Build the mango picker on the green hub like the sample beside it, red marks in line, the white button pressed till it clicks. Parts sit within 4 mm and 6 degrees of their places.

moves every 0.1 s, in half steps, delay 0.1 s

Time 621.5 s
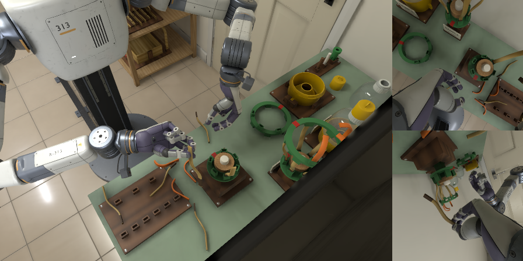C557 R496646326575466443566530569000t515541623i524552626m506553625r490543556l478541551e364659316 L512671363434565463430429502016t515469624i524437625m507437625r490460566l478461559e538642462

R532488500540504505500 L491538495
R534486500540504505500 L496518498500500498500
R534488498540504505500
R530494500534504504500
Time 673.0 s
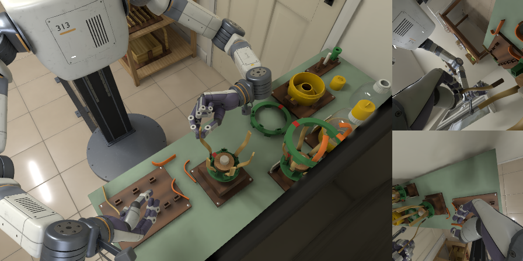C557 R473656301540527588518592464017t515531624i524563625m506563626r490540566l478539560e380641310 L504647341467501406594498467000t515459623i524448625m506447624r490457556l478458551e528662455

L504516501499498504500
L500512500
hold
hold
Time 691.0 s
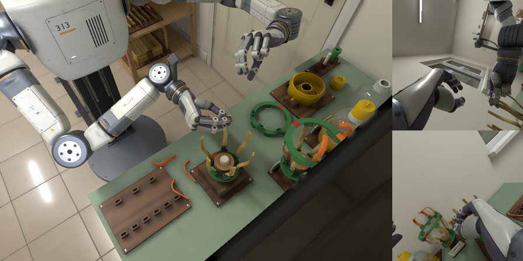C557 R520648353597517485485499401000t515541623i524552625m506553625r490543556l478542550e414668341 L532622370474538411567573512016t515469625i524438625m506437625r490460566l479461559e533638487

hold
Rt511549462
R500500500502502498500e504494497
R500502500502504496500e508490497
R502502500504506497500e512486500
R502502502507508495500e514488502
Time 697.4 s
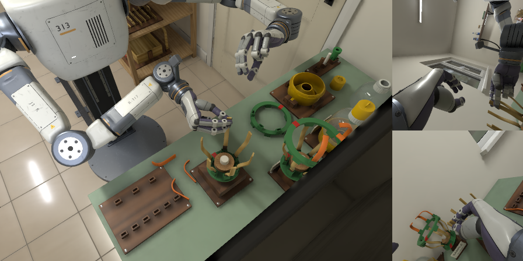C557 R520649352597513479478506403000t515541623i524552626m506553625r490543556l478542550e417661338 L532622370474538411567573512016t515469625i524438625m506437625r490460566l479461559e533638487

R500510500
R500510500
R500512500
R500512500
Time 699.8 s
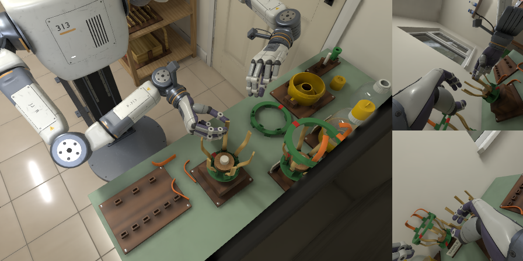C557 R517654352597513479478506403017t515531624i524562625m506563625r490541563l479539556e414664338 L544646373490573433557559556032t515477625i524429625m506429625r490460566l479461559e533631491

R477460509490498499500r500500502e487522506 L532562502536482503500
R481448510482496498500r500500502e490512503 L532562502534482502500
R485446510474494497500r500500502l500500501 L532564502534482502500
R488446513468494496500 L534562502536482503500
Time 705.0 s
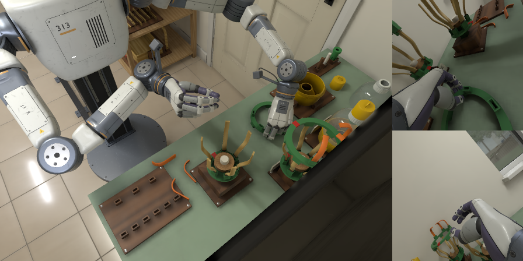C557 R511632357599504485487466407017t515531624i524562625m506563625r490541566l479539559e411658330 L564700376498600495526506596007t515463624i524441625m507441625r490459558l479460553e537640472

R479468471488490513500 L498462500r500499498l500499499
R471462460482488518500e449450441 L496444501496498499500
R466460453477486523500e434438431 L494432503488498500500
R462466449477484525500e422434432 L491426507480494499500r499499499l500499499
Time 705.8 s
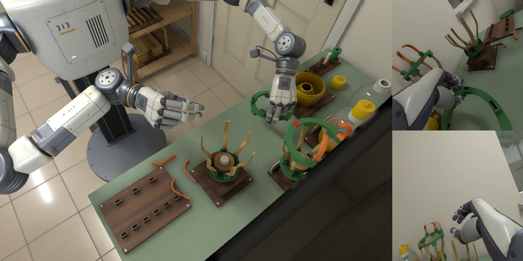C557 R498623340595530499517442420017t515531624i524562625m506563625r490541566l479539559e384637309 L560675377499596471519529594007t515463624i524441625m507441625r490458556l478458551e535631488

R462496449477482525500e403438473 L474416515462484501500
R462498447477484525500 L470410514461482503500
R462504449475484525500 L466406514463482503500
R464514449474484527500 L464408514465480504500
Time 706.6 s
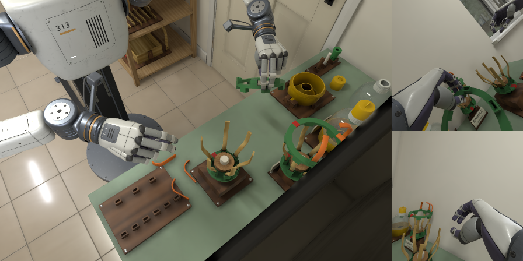C557 R483630321579561504554433449017t515531624i524562625m506563625r490541566l479539559e352617306 L547640380509572431491569572007t515463624i524441625m507441625r490458556l478458551e524613509

R483530476488492513500 L469460488479472522500e495498507
R490518487 L475474479485474524500
R497510494498498504500 L476486469488474529500
L477494463494474530500
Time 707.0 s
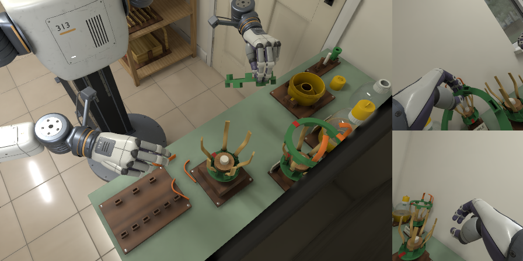C557 R480635317575566503560434455017t515531624i524562625m506563625r490541566l479539559e349616307 L542634376511565425467573559007t515463624i524441625m507441625r490458556l478458551e524614509

L475498459500474530500
L474498454508474529500
L470498450515476528500t505477490r500499500
L471498446523478523500
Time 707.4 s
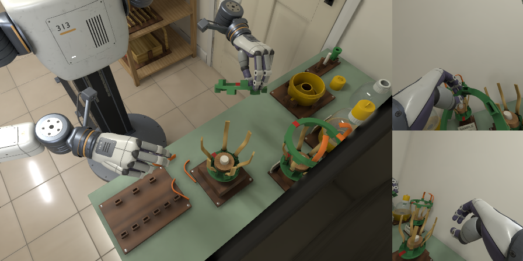C557 R480635317575566503560434455017t515531624i524562625m506563625r490541566l479539559e349616307 L537633369510569428445564554007t515463624i524441625m507441625r490458556l478458551e530620501

L473500444530482518500
L475500442535484512500
L481502443537486509500
L488504440539486507500
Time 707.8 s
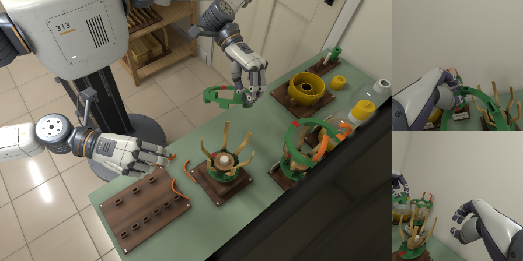C557 R480635317575566503560434455017t515531624i524562625m506563625r490541566l479539559e349616307 L532634358509583445432546558007t515463624i524441625m507442625r490457556l478458551e538629478

L496508437539484507500
L503506432537482507500e501478365
L507504430535480507500
L511498429533478506500
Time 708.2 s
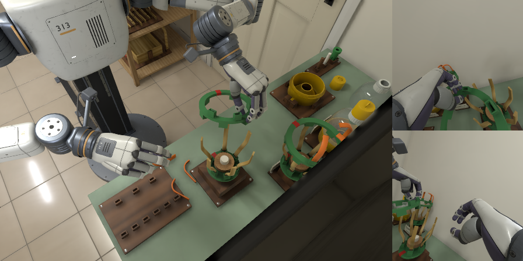C557 R480635317575566503560434455017t515531624i524562625m506563625r490541566l479539559e349616307 L531636344509596473423524559007t515463624i524441625m507442625r490457556l478458551e540626444

L513494429531476508500
L515494433527474508500
L513498443523476507500
L512506457515482506500
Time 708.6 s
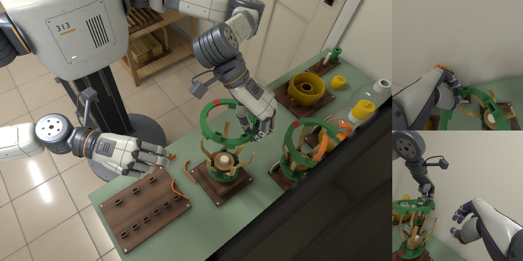C557 R480635317575566503560434455017t515531624i524562625m506563625r490541566l479539559e349616307 L533635333507599491414511550007t515463624i524441625m507442625r490457556l478458551e535621426

L508514473509488505500
L506518487504492502500
L502516496502496500500t506477490i497513495
L500510500
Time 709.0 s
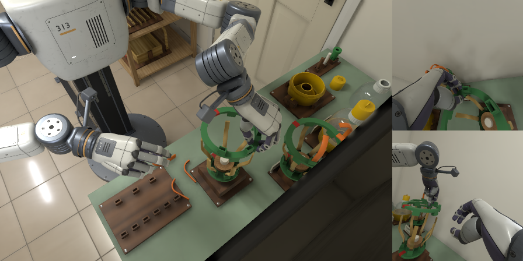C557 R480635317575566503560434455017t515531624i524562625m506563625r490541566l479539559e349616307 L535638329505600498410505543007t515463624i524441625m507442625r490457556l478458551e531620416

L500506500
hold
L500500500
hold
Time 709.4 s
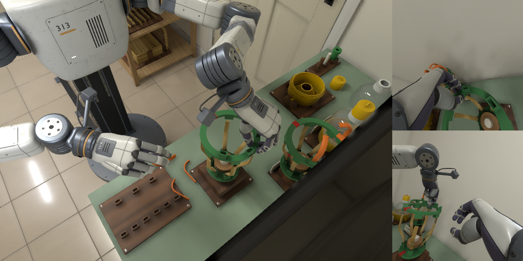C557 R480635317575566503560434455017t515531624i524562625m506563625r490541566l479539559e349616307 L535639329505600499410505543007t517463624i524440625m507442625r490457556l478458551e531620416

hold
L500500500
L500504500500500498500
L500508500501498496500
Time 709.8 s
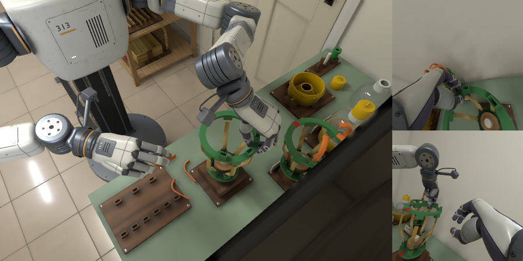C557 R480635317575566503560434455017t515531624i524562625m506563625r490541566l479539559e349616307 L535639329505600498410505543007t517464624i524440625m507442625r490457556l478458551e531620416

L500512500t503476490
L500512500502498496500
L500512500502498496500
L498512500501498494500
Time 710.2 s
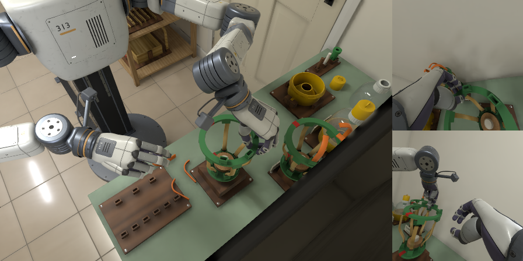C557 R480635317575566503560434455017t515531624i524562625m506563625r490541566l479539559e349616307 L535641329508600500410507542007t518464624i524440625m507443624r490457556l478458551e531621416

L498512500501498496500
L500512500501498496500
L500512500t501476490m499509496
L500512500
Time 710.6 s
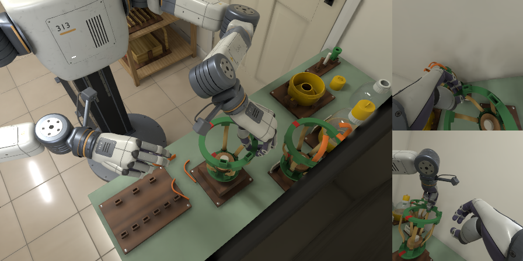C557 R480635317575566503560434455017t515531624i524562625m506563625r490541566l479539559e349616307 L535644329511599500409510541007t518464624i524440625m507443624r490457556l478458551e530622416

L500510500
L500510500
L500512500e502498502
L500514500
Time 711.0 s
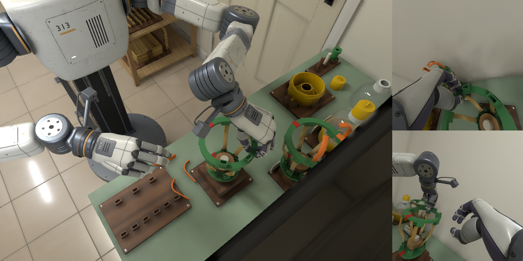C557 R480635317575566503560434455017t515531624i524562625m506563625r490541566l479539559e349616307 L535646329511599500409510541007t517464624i524440625m506442625r490457556l478458551e530623416

L500514500
L500514500
L502496500
Lt502478491m499511494
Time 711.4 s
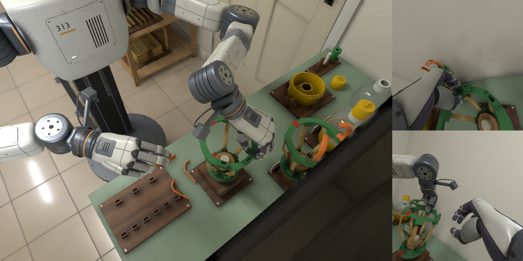C557 R480635318575566503560434455017t515531624i524562625m506563625r490541566l479539559e349616307 L535648329511599500409510541007t516463624i524440626m506441625r490457556l478458551e531623416

hold
hold
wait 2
L500496500
L500492500
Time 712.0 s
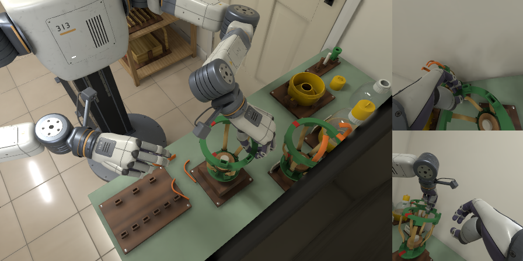C557 R480635317575566503560434455017t515531624i524562625m506563625r490541566l479539559e349616307 L535647329511599500409510541007t516463624i524440626m506441625r490457556l478458551e531623416

L500486500
L500482500
L500482500
L500486500
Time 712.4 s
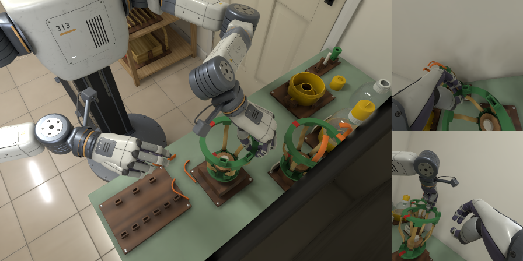C557 R480635317575566503560434455017t515531624i524562625m506563625r490541566l479539559e349616307 L535644329511599500409510541007t516463624i524440625m506441624r490457556l478458551e530622416

L500492500
hold
L500498500
hold
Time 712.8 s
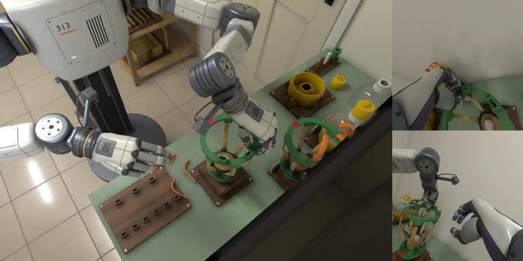C557 R480635317575566503560434455017t515531624i524562625m506563625r490541566l479539559e349616307 L535643329511599500409510541007t516463624i524440625m506442624r490457556l478458551e530621416

hold
L500500500t502477491i497514495m500509496
L500502500500502502500
L500504498499502504500
L500508498499504506500
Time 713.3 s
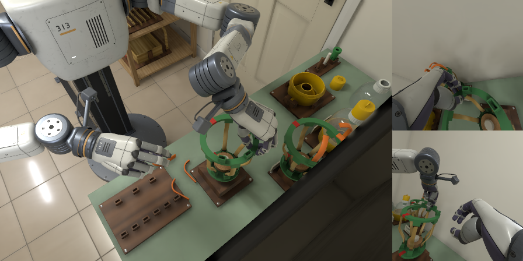C557 R480635317575566503560434455017t515531624i524562625m506563625r490541566l479539559e349616307 L535643329510600500410509542007t515464624i523441625m506442624r490457556l478458551e530621416

L500510498499504506500
L502510500
L500510502
L500510500
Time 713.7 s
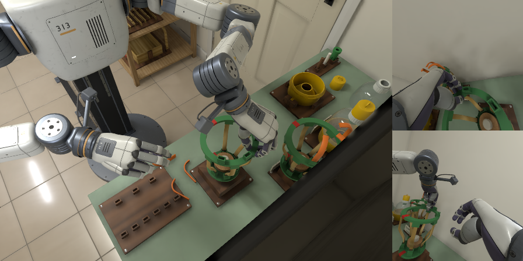C557 R480635317575566503560434455017t515531624i524562625m506563625r490541566l479539559e349616307 L535645328507600499410507543007t515464624i523441625m506442624r490457556l478458551e531623417

L500510500
L500510500
L500512500
L500512500
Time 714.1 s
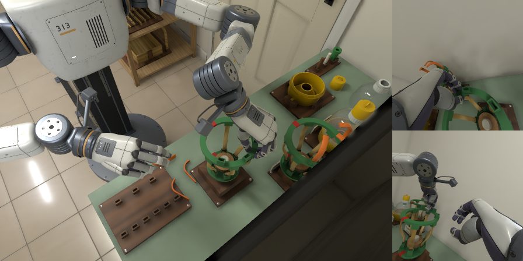C557 R480635317575566503560434455017t515531624i524562625m506563625r490541566l479539559e349616307 L535647328507600499410507543007t515464624i523441625m506442624r490457556l478458551e531624417

L500510500
L500508500
hold
hold
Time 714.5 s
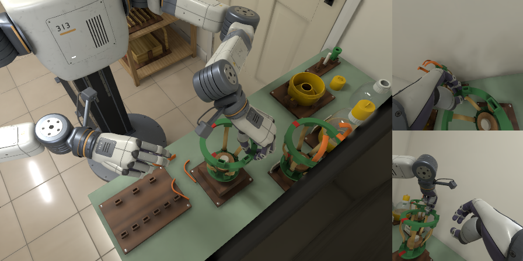C557 R480635317575566503560434455017t515531624i524562625m506563625r490541566l479539559e349616307 L535648328507600499410507543007t515464624i523441625m506442624r490457556l478458551e531625417

hold
R502500496504502499500 L500502500t501488496i499507498m500504499
R507500493508502499500 Lt499500500i500501500m500501500
R512498487516504498500 Lt500502500i500498500m500498500
R516496482523506495500 Lt500504500i500496500m500496500
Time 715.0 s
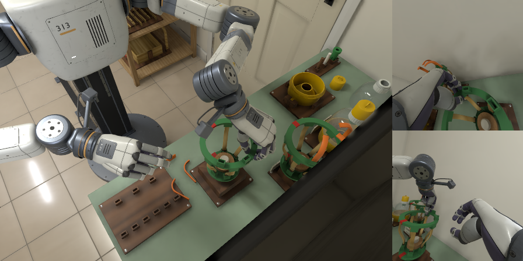C557 R481635317575566505559436452017t515531624i524562625m506563625r490541566l479539559e349616307 L535648328507600499410507543010t515466625i523440626m506441625r490457556l478458551e531625417

R521496476529508494500 Lt500509500i500491500m500490500r500501502l500501501
R523496475533510494500 L500498500t500510499i500491499m500490500r500503503l501503503
R524494473535510492500 L500490500t500506500i500495500m500495501r500502506l501502505
R524494473535510492500 L500480502500502500500t500496500i500504500m500503501r500501509l501501508
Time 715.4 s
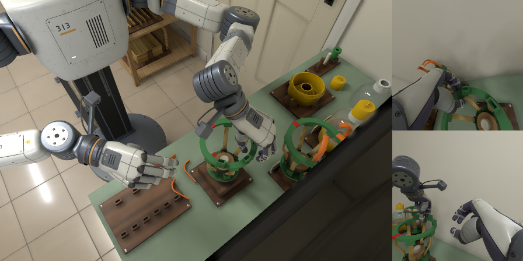C557 R485634313578561514554445436017t515531624i524562625m506563625r490541566l479539559e352618306 L535648328507600499410507543027t515474624i523432625m506431625r490459558l478460553e531625417

R523496475531510494500 L491468505498504498500t500494500i500504500m500504500r500500507
R521496478527508495500 L481456508495508495500i500505500m500505500
R514498486521506497500e512500498 L464448516491512491500t500495499l500500501e508482515
R507498491512504498500 L447446523485516488500t501489497i500504499m500505498r500500498l500500498e513480524
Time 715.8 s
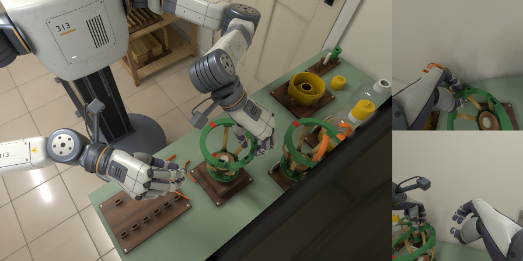C557 R490632308582553522547459422017t515531624i524562625m506563625r490541566l479539559e357621305 L532640330510599495413511548018t515469624i523436625m506436625r490460566l479461560e532622419

R502498496506502499500 L427452533482522486500t500496499i500502499m500502499r500500499l500500499
L412460539480526483500t500503501i501500500m500500501r500500501l501500500
L400472544480530485500i500499501r500500501
L393484547481530490500i500499501m500499501r500500501
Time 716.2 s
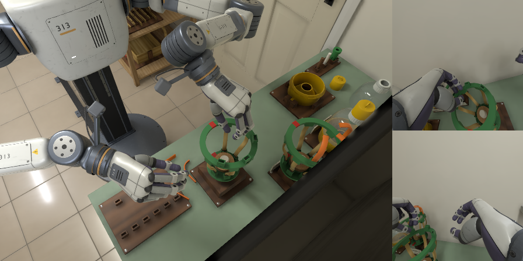C557 R491632307583552522546461421017t515531624i524562625m506563625r490541566l479539559e357620305 L518632336518597482422525557013t515466624i524438625m506438625r490460566l479461559e534620423

L391504547485530494500e504516513
L395526545490526499500e499516504
L409556537501522504500
L426574527509516509500
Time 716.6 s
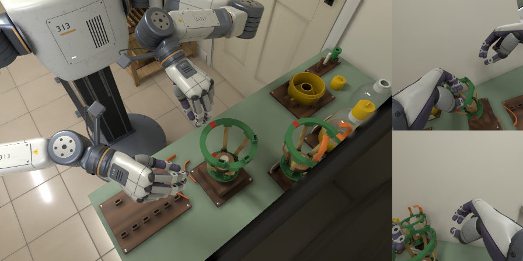C557 R490632307583552522546460421017t515531624i524562625m506563625r490541566l479539559e357620305 L495636345516594469436534569016t515469625i524437626m506437626r490460566l479461559e535624425

L452578516513510510500
L470570510513504508500
L481564506513502506500
L483562506513500506500
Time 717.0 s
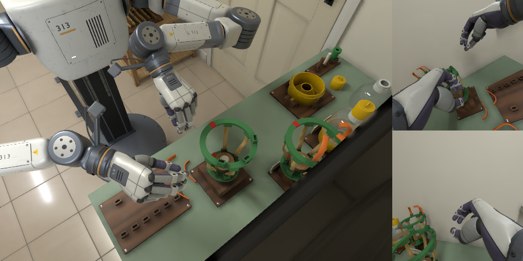C557 R491632307582552522546460421017t515531624i524562625m506563625r490541566l479539559e357620305 L488650348510597477438524574016t515469625i524437626m506437626r490460566l479461559e533632424

L483562504515500506500e493522493
L485562504515498506500
L488562502515498506500
L488566502515498506500
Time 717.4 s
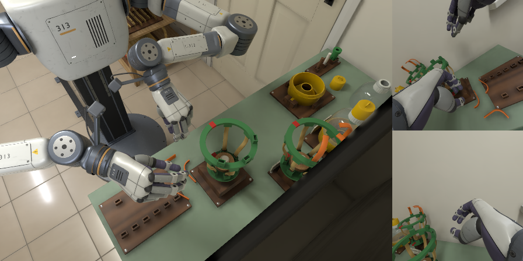C557 R491632307583552522546460421017t515531624i524562625m506563625r490541566l479539559e357620305 L485661349507599486437515576016t515469625i524437626m506437626r490460566l479461559e532636423

L485586504519496508500
L481606504521494509500e481544492
L483610504521494507500
L488596502517494506500
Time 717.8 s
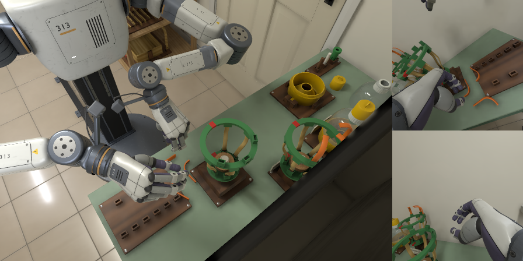C557 R491632307582552522546460421017t515531624i524562625m506563625r490541566l479539559e357620305 L481679350502600499434502575016t515469625i524437626m506437626r490460566l479461559e529643422

L492576503512496504500
L496558503
L498534502502500500500
L500520500
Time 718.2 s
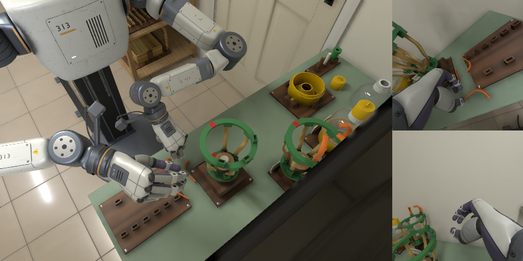C557 R491632307583552522546460421017t515531624i524562625m506563625r490541566l479539559e357620305 L480693351500600506432495573016t515469625i524437626m506437626r490460566l479461559e526651421

hold
L500504500
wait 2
L500506502502494498500
L499512504504488497500
